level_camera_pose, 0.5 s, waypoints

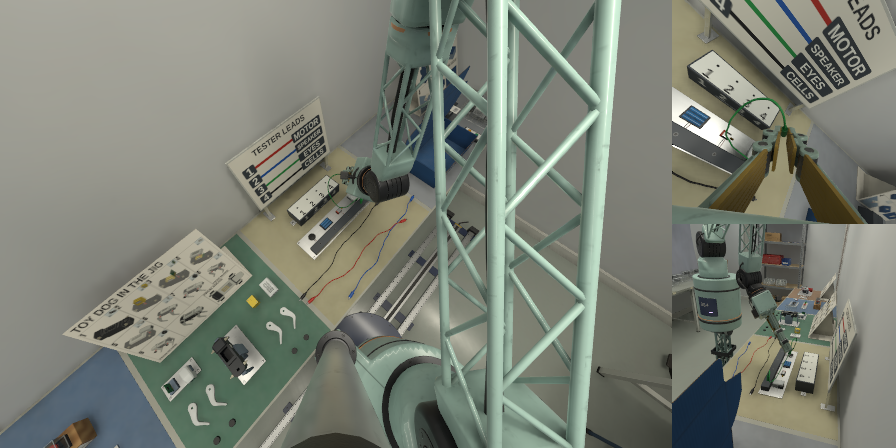R 43 733 533, -26 75 61, 31 -54 78, 12. Base. Head 42 66. Camera 940, 0 91 41, 100 0 0
R511683383474575561531446578012 B500500500 E500500

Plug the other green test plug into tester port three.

R490690383459577549558481579000 E499499
